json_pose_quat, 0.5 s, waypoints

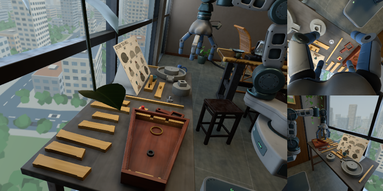R 493 -186 280, 0 0 -100, 13 99 0, 125, tips 0 -71 158, 73 0 158, 0 73 158, -73 0 158. Base. Camera 478 739 482, 24 -85 -46, -94 -31 10
{"arm": {"position": [0.493, -0.186, 0.280], "rotation": [0.001, -0.067, -0.998, 0.000], "gripper": 0.125, "thumb": [0.000, -0.071, 0.158], "index": [0.073, 0.000, 0.158], "middle": [0.000, 0.073, 0.158], "ring": [-0.073, 0.000, 0.158]}, "base": [0.000, 0.000, 0.000]}

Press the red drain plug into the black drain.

{"arm": {"position": [0.554, -0.118, 0.281], "rotation": [0.002, -0.177, -0.984, -0.001], "gripper": 0.085, "thumb": [0.000, -0.049, 0.158], "index": [0.052, 0.000, 0.158], "middle": [0.000, 0.053, 0.158], "ring": [-0.053, 0.000, 0.158]}}
